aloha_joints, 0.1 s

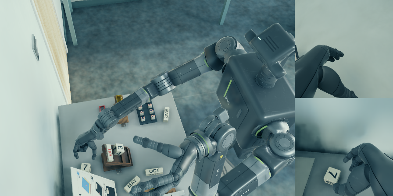R joints 49 10 -43 56 27 -46 57, 671 -59 93, 13 48 -87, 96 -27 -1, 37, tips 15 11 124, 15 83 126, 6 43 74, -10 40 66, -21 39 59. L joints 79 22 -16 115 -7 -98 108, 508 283 752, 96 -24 11, -23 -97 -8, 96, tips 15 12 123, 21 -106 124, 4 -106 125, -13 -107 122, -28 -104 102. Torso joints 386. Base. Camera 562 520 1354, -16 -54 -82, -97 23 3
[1.375, 0.384, -0.271, 2.009, -0.121, -1.707, 1.881, 1.00, 0.015, 0.012, 0.123, 0.021, -0.106, 0.124, 0.004, -0.106, 0.125, -0.013, -0.107, 0.122, -0.028, -0.104, 0.102, 0.851, 0.170, -0.744, 0.970, 0.477, -0.803, 0.987, 0.39, 0.015, 0.011, 0.124, 0.015, 0.083, 0.126, 0.006, 0.043, 0.074, -0.010, 0.040, 0.066, -0.021, 0.039, 0.059, 0.386, 0.000, 0.000, 0.000]

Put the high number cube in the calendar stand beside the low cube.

[1.374, 0.384, -0.271, 2.008, -0.121, -1.706, 1.881, 1.00, 0.015, 0.012, 0.123, 0.021, -0.106, 0.124, 0.004, -0.106, 0.125, -0.013, -0.107, 0.122, -0.028, -0.104, 0.102, 0.850, 0.153, -0.748, 0.932, 0.454, -0.780, 0.995, 0.38, 0.015, 0.011, 0.124, 0.015, 0.082, 0.126, 0.006, 0.043, 0.074, -0.010, 0.041, 0.065, -0.021, 0.039, 0.059, 0.386, 0.000, 0.000, 0.000]
